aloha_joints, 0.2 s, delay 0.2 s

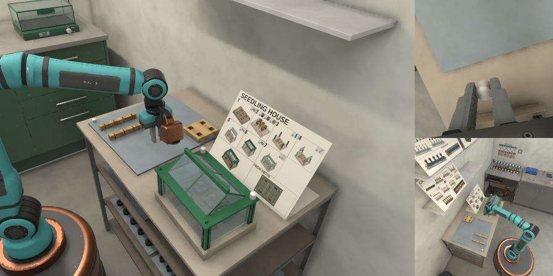R joints 31 -4 107 1 77 69, 530 -282 140, 1 1 -100, 98 -19 1, 18. Base. Camera -60 -1062 865, 60 54 -60, 69 -72 4
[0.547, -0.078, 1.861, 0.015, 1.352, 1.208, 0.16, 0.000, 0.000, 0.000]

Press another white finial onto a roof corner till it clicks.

[0.754, -0.080, 1.779, 0.006, 1.439, 1.004, 0.00, 0.000, 0.000, 0.000]
